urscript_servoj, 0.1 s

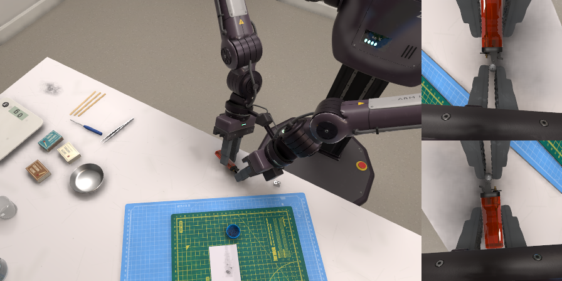R joints -42 129 15 128 -22 -20 72, 478 -240 24, 53 14 -83, 82 -32 47, 22. L joints 105 -4 -122 85 -30 0 62, 504 -187 19, 26 -46 -85, -78 41 -47, 7. Torso joints 580. Camera 894 -86 765, -50 -25 -83, -49 87 3
servoj([-0.7361, 2.2535, 0.2601, 2.2387, -0.3856, -0.3475, 1.2589]) # right
rq_move(204) # right
servoj([1.8339, -0.0681, -2.1364, 1.4841, -0.5234, 0.0079, 1.0842]) # left
rq_move(238) # left
set_torso([0.580])

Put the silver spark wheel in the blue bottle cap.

servoj([-0.7372, 2.2562, 0.2631, 2.2357, -0.3877, -0.3437, 1.2616]) # right
rq_move(255) # right
servoj([1.8215, -0.0813, -2.1581, 1.4661, -0.5480, 0.0153, 1.0813]) # left
rq_move(255) # left
